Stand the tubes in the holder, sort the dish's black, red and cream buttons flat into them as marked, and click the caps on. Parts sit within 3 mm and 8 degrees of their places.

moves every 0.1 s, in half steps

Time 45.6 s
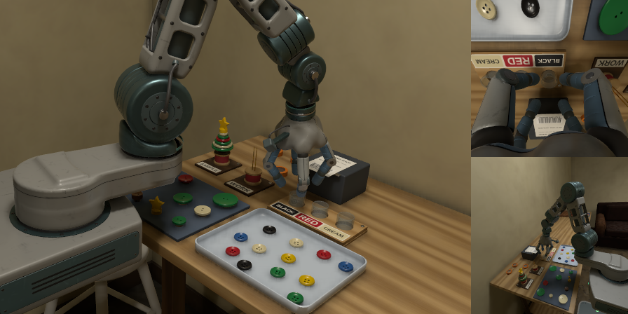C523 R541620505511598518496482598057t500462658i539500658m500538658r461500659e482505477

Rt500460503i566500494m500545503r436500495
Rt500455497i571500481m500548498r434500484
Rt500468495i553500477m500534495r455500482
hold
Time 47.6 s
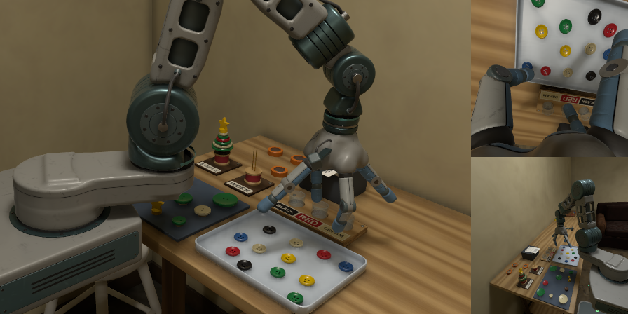C523 R549615460501600503477497597079t500453658i624500638m500551658r376500638e487504458

R499550491494494502500t500512500m500488500
R497530502t500512500m500487500
R498512504t500512500m500487500
R498502504497500499500t500511500m500487500
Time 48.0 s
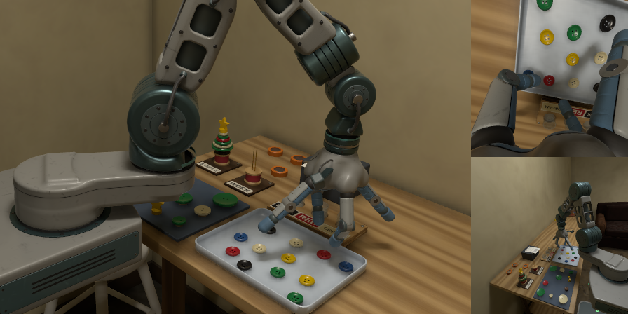C523 R550622458500600501474499597049t500468658i624500638m500536658r376500638e492506459

Rt500506500m500489500
Rt500504500m500494500
Rt500502499m500497499
Rt500506498i499500501m500493497r501500501
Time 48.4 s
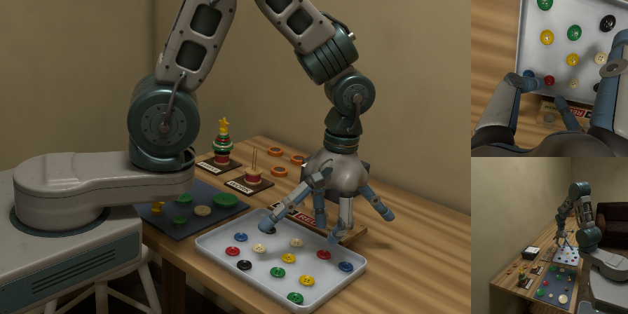C523 R550622459500600500474500597032t500475657i624500638m500526658r376500638e492506459

Rt500501500i500500499m500498500r500500499
Rt500499501
R497500502i501500499m500502501r499500499
hold
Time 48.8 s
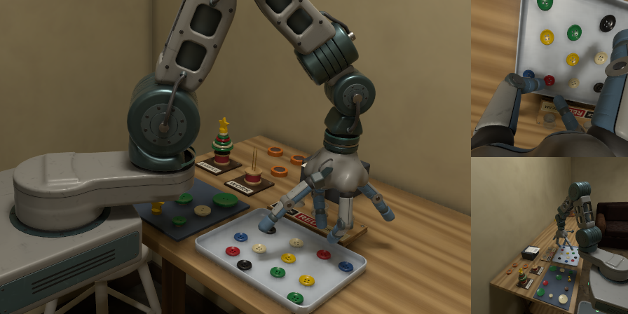C523 R550622459500600500474500597029t500476658i624500638m500524657r376500638e492506459

hold
hold
R499520503
R499538503
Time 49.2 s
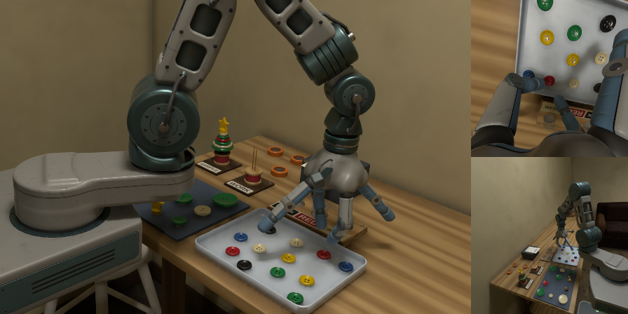C523 R550623459500600499474500597030t500476658i624500638m500525657r376500638e493506459

R499548503
R498544504
R498534504
R498524504
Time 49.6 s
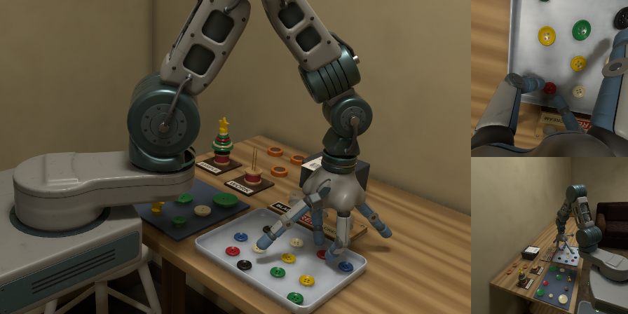C523 R550632459499600499474500597030t500476658i624500638m500525657r376500638e500509460

hold
R497504502
hold
hold
Rt500505500m500495500
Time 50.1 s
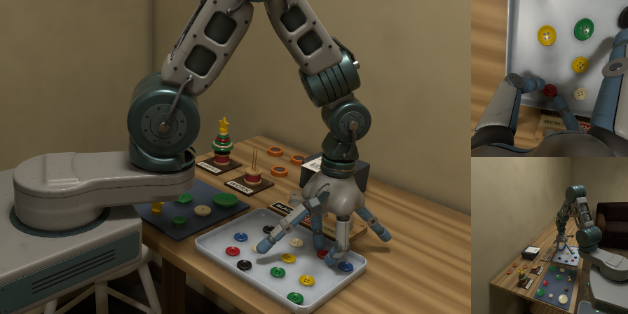C523 R550633459500600499474500597029t500476658i624500638m500525657r376500638e501510460

hold
R498502504t500505500
Rt500505500m500495500
Rt500501499m500499499
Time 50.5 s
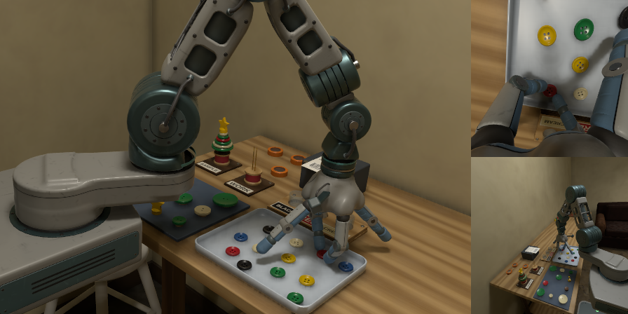C523 R550633458500600499474501597020t500482658i624500638m500520658r376500638e501510460

Rt500505497i498500502m500492496r502500502
Rt500506497i496500503m500490496r504500503
Ri496500504r504500504
Rm500492497
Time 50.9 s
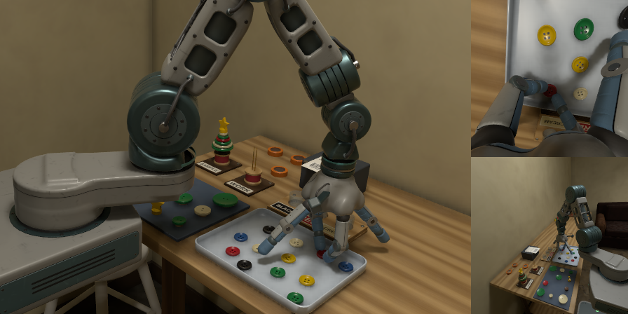C523 R550633459500600500474500597017t500483657i621500641m500518657r379500641e501510460

Ri497500502r503500502
R497504502i499500501r501500501
hold
Ri499500501r501500501
R498502504i499500500r501500500
Ri501500499r499500499
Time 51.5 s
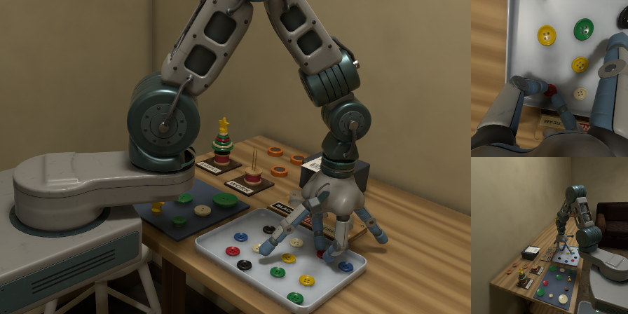C523 R550633459500600500474500597016t500483657i618500643m500518657r382500643e501510460

Ri499500500r501500500
hold
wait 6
R497502502
hold
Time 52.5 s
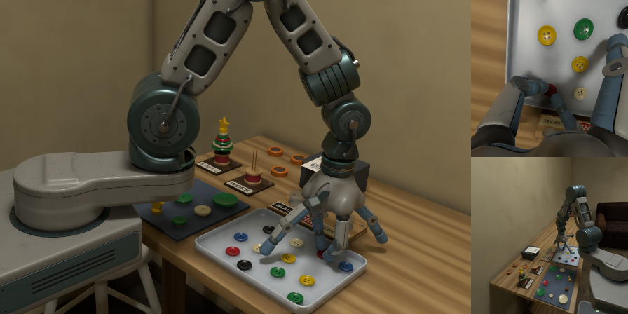C523 R550633459500600500474500597012t500484656i617500643m500516656r383500643e500510460

hold
Rt500503499m500495498
hold
Rt500504498i500500501m500493497r500500501
hold
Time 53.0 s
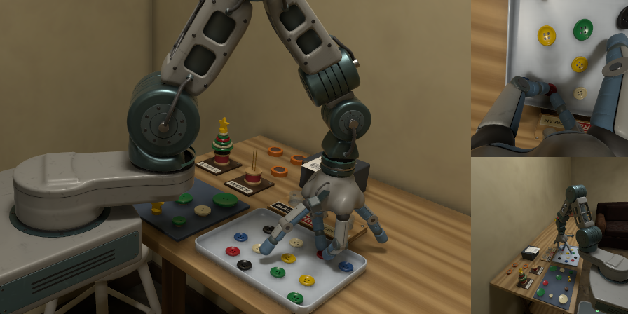C523 R550632459500600500474500597009t500486656i618500643m500514655r382500643e500510460

R498498504t500501499i501500499m500497498r499500499
R498490504t500494501i504500497m500504501r496500497
R498474504t500490502i506500495m500510502r494500495
R497460502t500490502m500511503
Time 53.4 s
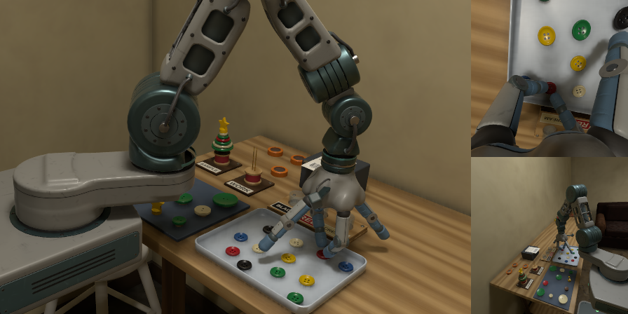C523 R550630459500600500474500597016t500481656i621500641m500517656r379500641e498509460

R497454502502500499500i503500497r497500497
R498460504
R498476504
hold
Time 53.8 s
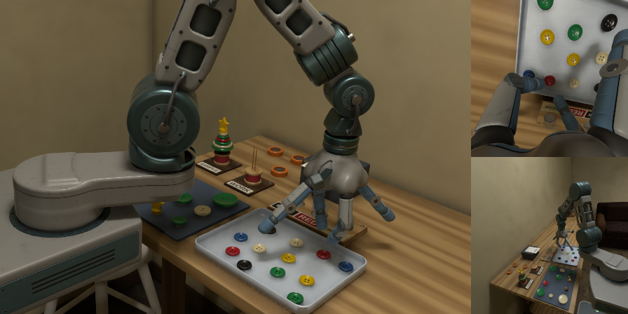C523 R550622459500600500474500597029t500476657i624500638m500524657r376500638e492506459

hold
hold
hold
R497520502
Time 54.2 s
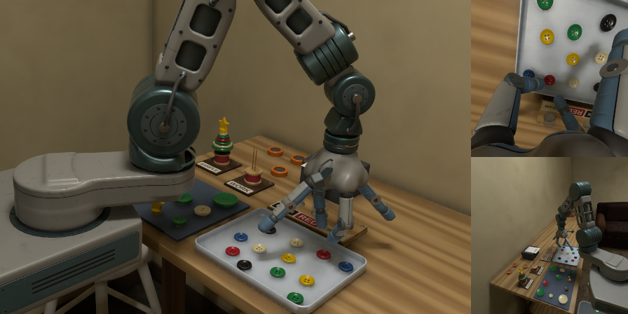C523 R550622459500600500474500597029t500476657i624500638m500524657r376500638e492506459

R497538502
R497548502
R498544504
R495534503
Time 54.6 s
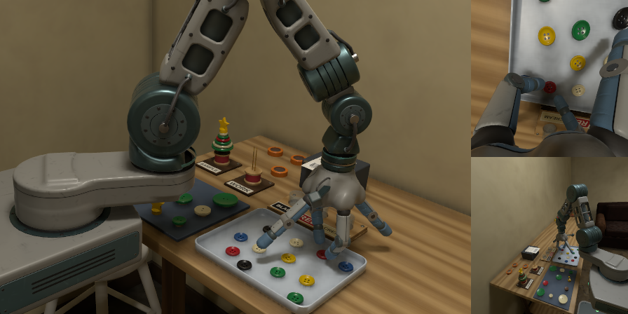C523 R550631459500600500474500597029t500476657i624500638m500524657r376500638e498509459

R497524502
R497512502
R498504504
hold
hold
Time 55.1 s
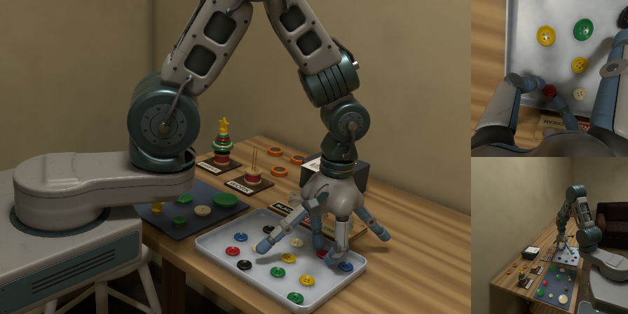C523 R550633459500600500474500597029t500476657i624500638m500524657r376500638e500510459

R498502504t500504500m500495500
R499504503
Rt500505500m500495500
Rt500505500m500495500
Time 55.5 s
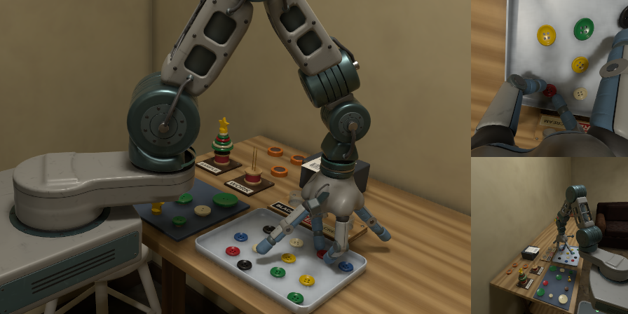C523 R550633459500600500474500597020t500481658i624500638m500520658r376500638e501510459

Rt500501500m500499500
R498506504t500504498i499500501m500492496r501500501
Rt500505497i498500502m500490495r502500502
R497504502m500491496
Ri498500502m500492497r502500502
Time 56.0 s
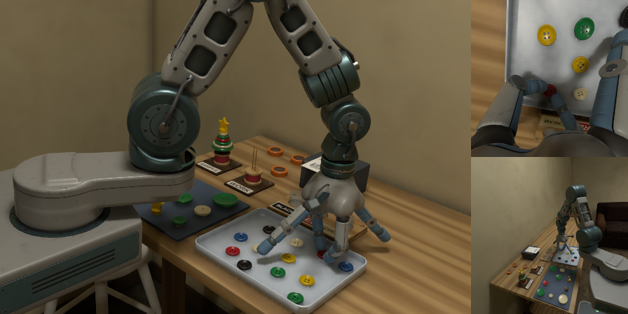C523 R550633459500600500474500597016t500482656i623500640m500517656r377500640e501510459

hold
hold
hold
Rt500503500i499500501m500495498r501500501
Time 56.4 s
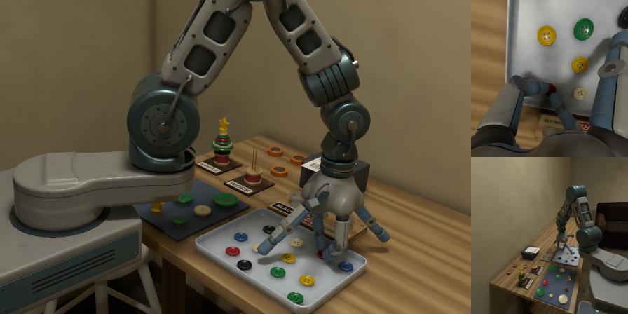C523 R550633459500600500474500597009t500485655i621500641m500513655r379500641e500510459

R498506504t500504499m500494497
R498504504i498500501m500492497r502500501
Rt500505498m500491496
Ri498500501m500490495r502500502
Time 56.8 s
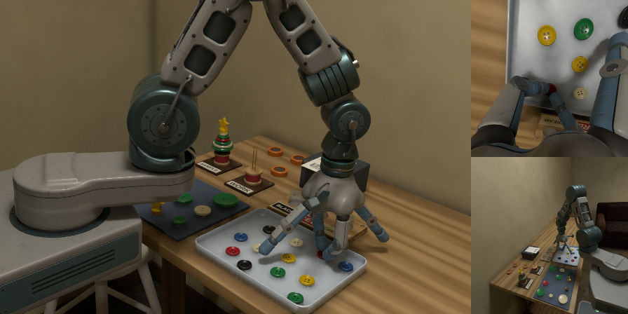C523 R550632459500600500474500597009t500486655i619500642m500513655r381500642e500510459

Rt500506497i496500503m500489494r504500503
R497504502t500507496m500487493r505500504
hold
Rt500508496i497500502m500485492
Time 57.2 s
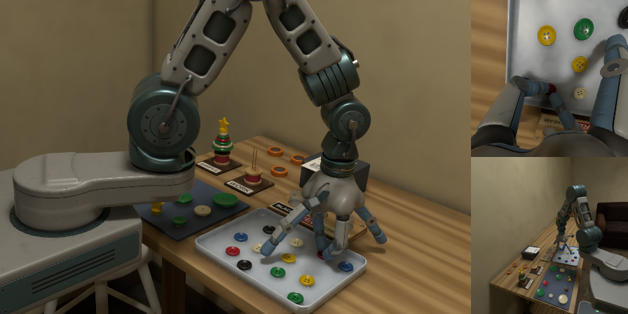C523 R550632459500600500474500597009t500485655i615500645m500513655r385500646e500509459

Rt500509495i498500502m500484491r502500501
Rt500510495i498500502m500483490r502500501
Rt500511494i498500502m500482489
hold
Rt500512493m500480487r501500501
hold
Rt500514492m500478486r502500501
